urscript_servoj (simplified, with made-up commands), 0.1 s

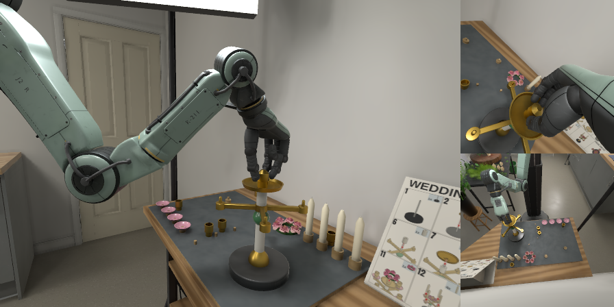R joints 32 25 111 24 -105 -29, 598 -208 1129, 0 -1 -100, 98 18 -1, 30, tips 19 32 148, 30 80 149, 8 81 150, -13 49 76. Torso joints 783. Base. Camera 211 -643 1277, 55 82 -18, 83 -55 3
servoj([0.5498, 0.4285, 1.9314, 0.4164, -1.8248, -0.5113])
rq_move(190)
set_thumb([0.019, 0.032, 0.148])
set_index([0.030, 0.080, 0.149])
set_middle([0.008, 0.081, 0.150])
set_ring([-0.013, 0.049, 0.076])
set_torso([0.783])
set_base([0.000, 0.000, 0.0000])

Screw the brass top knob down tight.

servoj([0.5989, 0.5069, 1.7888, 0.6235, -1.9183, -0.8165])
rq_move(208)
set_thumb([0.020, 0.036, 0.148])
set_index([0.030, 0.077, 0.150])
set_middle([0.008, 0.076, 0.150])
set_ring([-0.013, 0.048, 0.080])
set_base([0.000, 0.000, 0.0001])
